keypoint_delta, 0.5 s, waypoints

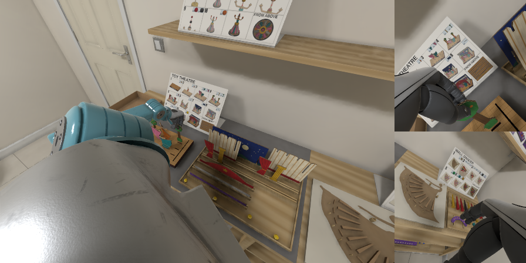R 483 414 -194, 0 100 0, 87 0 50, 96, tips 15 -12 123, 21 106 124, 4 106 125. L -98 569 597, 1 100 9, -51 8 -85, 0, tips 15 -40 124, 20 -54 125, 4 -54 125. Base. Head 60 45. Camera 1487, 0 71 70, 100 0 0

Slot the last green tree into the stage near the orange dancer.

R500500500 L499526501500501498500501498t500484493i500510496m500507496
